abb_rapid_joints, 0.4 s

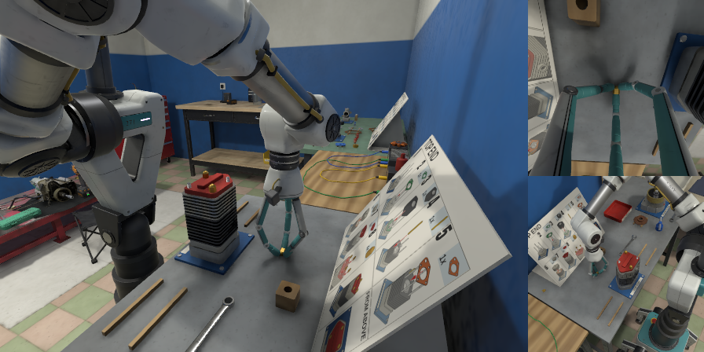R joints 130 14 -129 105 -61 57 97, 447 27 14, -1 -1 -100, -90 43 0, 10, tips 0 -10 199, 10 6 199, -11 6 199. Torso joints 260. Camera 611 -451 392, -37 86 -36, 92 39 -2
MoveAbsJ [130.0,13.9,-128.8,105.3,-61.4,57.5,96.5], vmax, fine, tool0;
g_MoveTo 10.1;
Set_thumb [0.0,-10.4,198.7];
Set_index [9.8,6.0,199.2];
Set_middle [-10.9,6.3,198.8];
Set_torso [259.5];

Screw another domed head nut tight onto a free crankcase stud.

MoveAbsJ [129.2,14.0,-128.9,103.2,-61.3,58.2,94.9], vmax, fine, tool0;
g_MoveTo 0.0;
Set_thumb [0.0,-9.1,198.4];
Set_index [7.0,4.1,198.4];
Set_middle [-8.6,4.6,198.1];
